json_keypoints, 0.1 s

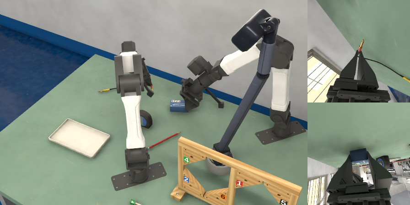R 326 -10 19, 29 58 -76, -90 45 0, 44. L 471 111 66, 39 -51 -77, 19 86 -48, 6. Camera -834 506 1189, 71 -22 -67, -33 -94 -4
{"right": {"points": [290.6, -79.7, 110.4, 354.6, -24.2, 19.5, 296.8, 4.6, 19.4]}, "left": {"points": [423.8, 171.9, 158.3, 473.4, 121.8, 60.3, 468.5, 99.4, 72.7]}}

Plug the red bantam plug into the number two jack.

{"right": {"points": [290.6, -79.8, 110.4, 352.5, -23.2, 19.5, 298.9, 3.5, 19.4]}, "left": {"points": [417.4, 139.1, 149.4, 460.9, 79.7, 54.1, 455.4, 62.2, 64.8]}}
